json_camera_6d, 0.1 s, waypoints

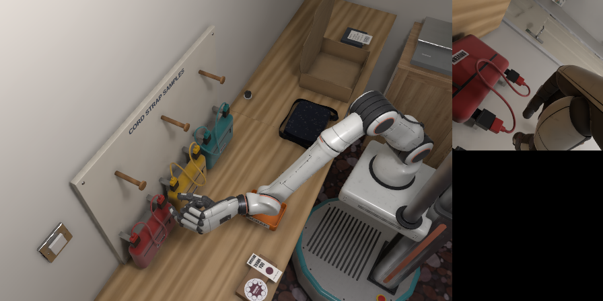R -155 173 1250, -88 -37 28, -47 72 -52, 15, tips 22 41 177, 22 92 178, 9 62 105, -14 57 94, -30 56 85. Camera 1368, 0 -59 -81
{"arm": {"position": [-0.155, 0.173, 1.250], "rotation": [0.005, 0.586, 0.810, -0.466, 0.718, -0.517], "gripper": 0.015, "thumb": [0.022, 0.041, 0.177], "index": [0.022, 0.092, 0.178], "middle": [0.009, 0.062, 0.105], "ring": [-0.014, 0.057, 0.094], "little": [-0.030, 0.056, 0.085]}}

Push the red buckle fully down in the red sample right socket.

{"arm": {"position": [-0.187, 0.161, 1.265], "rotation": [-0.004, 0.594, 0.804, -0.465, 0.711, -0.527], "gripper": 0.015, "thumb": [0.022, 0.041, 0.176], "index": [0.022, 0.093, 0.178], "middle": [0.009, 0.062, 0.105], "ring": [-0.014, 0.057, 0.094], "little": [-0.030, 0.056, 0.085]}}
